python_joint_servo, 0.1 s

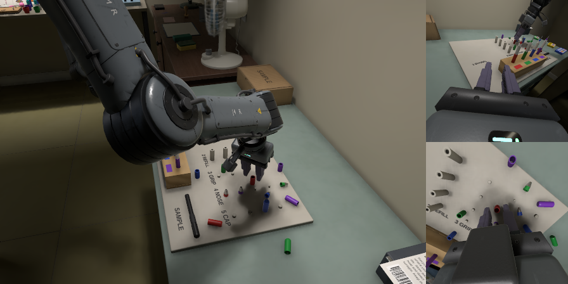R joints 22 31 -59 81 -43 -40 50, 414 -135 838, 18 19 -97, 73 -68 0, 28. L joints -36 37 -45 81 29 44 -159, 161 197 876, 80 -57 -20, -58 -82 0, 26. Torso joints 638. Base. Camera 176 -724 1409, 17 78 -60, 98 -20 0
right.servo_j([0.390, 0.540, -1.021, 1.415, -0.745, -0.704, 0.874])
right.gripper.move(0.028)
left.servo_j([-0.625, 0.649, -0.781, 1.413, 0.503, 0.762, -2.767])
left.gripper.move(0.026)
torso.move(0.638)
base.move(0.000, 0.000, 0.000)

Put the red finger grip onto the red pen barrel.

right.servo_j([0.401, 0.534, -1.055, 1.383, -0.713, -0.681, 0.864])
left.servo_j([-0.623, 0.647, -0.781, 1.409, 0.503, 0.764, -2.766])
torso.move(0.639)
base.move(0.000, 0.000, 0.001)
